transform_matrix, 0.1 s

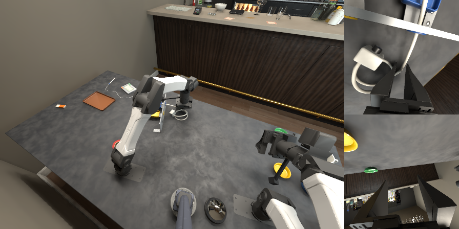R 289 -307 115, 79 11 -61, -11 99 3, 75. L 516 157 19, 24 3 -97, 96 17 24, 24. Camera -85 21 643, 64 18 -75, 27 -96 0
right matrix: -0.607 -0.112 0.787 0.289 -0.047 0.993 0.105 -0.307 -0.793 0.027 -0.608 0.115; gripper: 0.075
left matrix: -0.172 0.955 0.241 0.516 0.985 0.169 0.033 0.157 -0.009 0.243 -0.970 0.019; gripper: 0.024

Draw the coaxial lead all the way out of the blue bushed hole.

left matrix: -0.174 0.958 0.228 0.511 0.985 0.165 0.057 0.184 0.017 0.234 -0.972 0.026
